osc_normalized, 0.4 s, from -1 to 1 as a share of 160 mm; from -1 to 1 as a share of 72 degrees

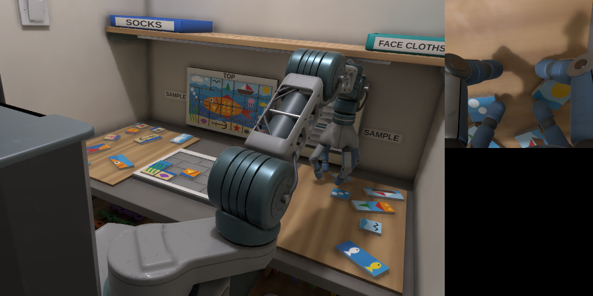R 670 -176 42, -1 1 -100, 60 -80 -1, 59, tips 0 -39 158, 40 0 158, 0 39 157, -39 0 158. Base. Camera -268 -282 455, 83 42 -37, 47 -88 6

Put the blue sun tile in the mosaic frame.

[0.244, -0.133, 0.021, 0.001, 0.002, 0.088, 0.27, 0.000, 0.000, 0.000, 0.000, 0.000, 0.000, 0.000, 0.000, 0.000, 0.000, 0.000, 0.000, 0.000, 0.000, 0.000]
